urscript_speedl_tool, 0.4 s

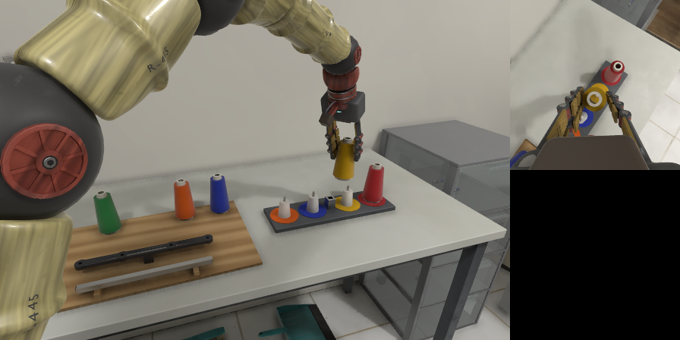R 238 321 777, 22 92 32, 80 1 -60, 47. Camera 506, -1 43 90, 100 2 0

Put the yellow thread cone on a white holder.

speedl(in_tool([0.019, 0.032, 0.032, 0.00, 0.00, 0.01]), a=5)
rq_move(179)
